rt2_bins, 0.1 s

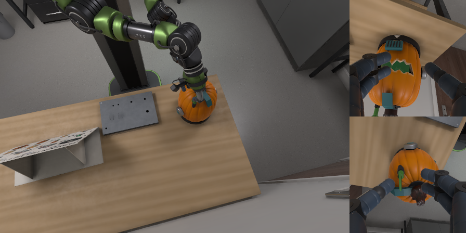R 524 283 318, -8 -1 -100, -93 -35 7, 38, tips 0 -28 145, 12 27 147, -12 27 146. L 272 331 191, 49 12 -86, -25 97 0, 48, tips 0 34 146, 12 -32 146, -12 -32 147. Base. Camera 841 142 959, -35 9 -93, 23 97 1

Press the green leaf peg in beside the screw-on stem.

0 122 110 127 129 127 128 178 128 128 128 128 128 128 128 128 128 128 128 128 128 128 128 157 128 128 128 128 128 128 128 128 128 128 128 128
